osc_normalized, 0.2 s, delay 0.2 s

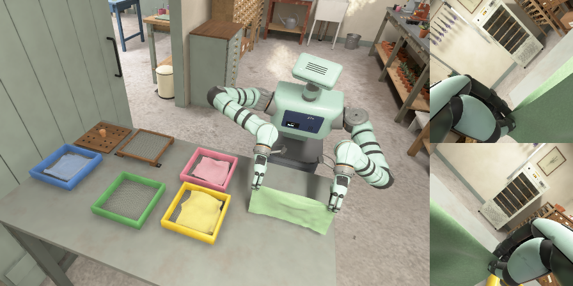R 664 -127 166, 31 0 -95, 95 0 31, 0, tips 13 35 103, 17 46 104, 3 47 103. L 664 130 167, 31 0 -95, -95 0 -31, 0, tips 14 -34 103, 18 -46 104, 4 -47 104. Base. Camera 1296 -103 858, -74 -23 -63, -33 94 4

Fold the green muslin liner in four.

[0.004, -0.001, -0.014, -0.004, -0.005, 0.000, 1.00, 0.000, 0.000, 0.000, 0.000, 0.000, 0.000, 0.000, 0.000, 0.000, 0.005, 0.000, -0.014, 0.002, -0.009, 0.000, 1.00, 0.000, 0.000, 0.000, 0.000, 0.000, 0.000, 0.000, 0.000, 0.000, 0.000, 0.000, 0.000]
